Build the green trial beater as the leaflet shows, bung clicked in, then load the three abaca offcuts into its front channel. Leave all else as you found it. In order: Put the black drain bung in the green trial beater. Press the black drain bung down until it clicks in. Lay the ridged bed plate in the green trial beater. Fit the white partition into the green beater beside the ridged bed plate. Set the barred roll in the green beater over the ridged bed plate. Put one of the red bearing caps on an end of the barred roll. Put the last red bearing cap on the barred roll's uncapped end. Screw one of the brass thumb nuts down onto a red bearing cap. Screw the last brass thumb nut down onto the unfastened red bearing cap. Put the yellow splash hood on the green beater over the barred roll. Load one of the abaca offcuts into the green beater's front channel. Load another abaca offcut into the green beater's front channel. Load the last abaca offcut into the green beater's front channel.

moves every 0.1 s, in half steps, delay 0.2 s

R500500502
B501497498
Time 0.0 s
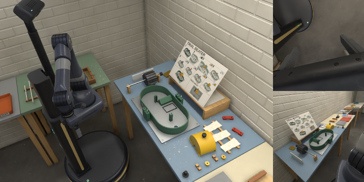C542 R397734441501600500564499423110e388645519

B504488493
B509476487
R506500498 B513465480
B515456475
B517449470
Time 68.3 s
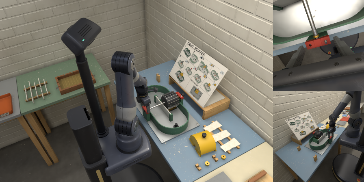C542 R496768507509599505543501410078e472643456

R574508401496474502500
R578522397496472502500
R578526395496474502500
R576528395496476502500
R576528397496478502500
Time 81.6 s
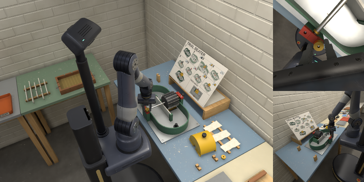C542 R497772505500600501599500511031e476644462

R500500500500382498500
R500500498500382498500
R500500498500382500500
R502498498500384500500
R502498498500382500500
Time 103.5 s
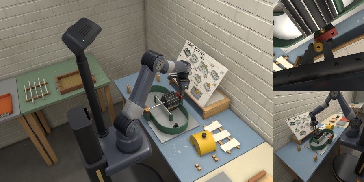C542 R558768534500600500481500598023e508662485

hold
hold
R500498496
hold
R500498496
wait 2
R500498498
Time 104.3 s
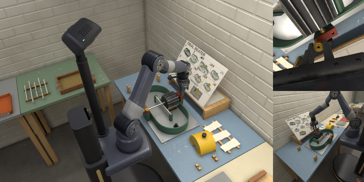C542 R558768534500600500482500598023e508662485

R500502498
R500508500502500500500
R500510500
R500508498
R498508498
R498512498
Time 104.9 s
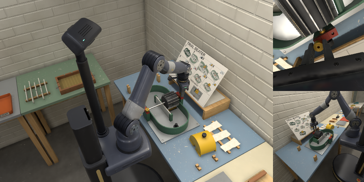C542 R558770534500600501482499598023e509662485

R498510498
R500508498
R500506498
R500498498
hold
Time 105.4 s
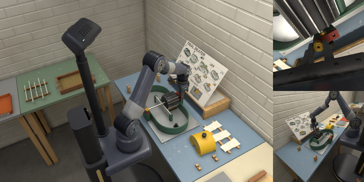C542 R558772534500600501482499598023e509663486

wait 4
R500498498500548500500
R500498498500594500500
R500498498500610500500
R500498498502610500500
R500498498502610500500
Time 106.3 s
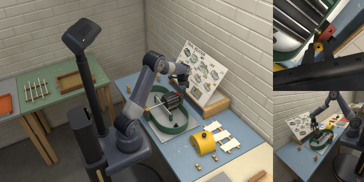C542 R558772534500600501537499593023e509663486

R500498498500612500500
R500498498500612500500
R500498498502612500500
R500498498502610500500
R500498496502610500500
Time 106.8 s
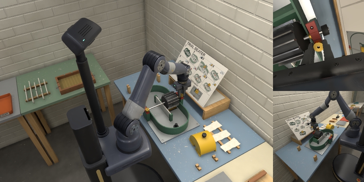C542 R558772534500600501599500514023e509663486

R500498496502610500500
R500498496502612500500
R500498498502612500500
R500498498502612500500
R498498498502612500500
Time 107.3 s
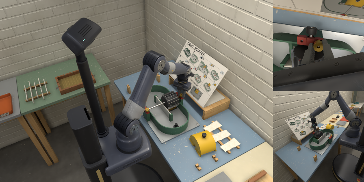C542 R558772534500600501563501422023e510663486

R498498498502610500500
R498498498502610500500
R498498498502612500500
R498498498502610500500
R500496498502610500500
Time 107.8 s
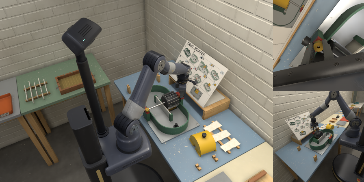C542 R558772534500600501463501407023e509663486

R500496498502612500500
R500496498502614500500
R500496498502610500500
R500496498502612500500
R500496498502612500500
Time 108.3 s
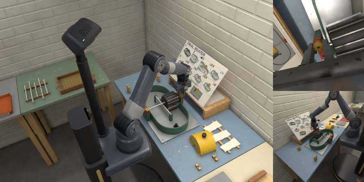C542 R558772534500600501401500485023e509663486

R500496498500594500510
R500496498500514500508
R498498498502428500500
R498500498502392500500
R500500498500384500500
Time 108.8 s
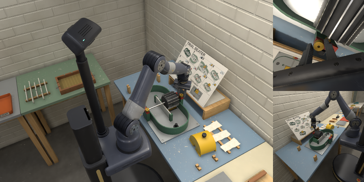C542 R558772534500600501402500519031e509663486

R500500498500382500500
R498498498500382500500
R498498498500382498500
R500498498500382498500
R500498498500384500500
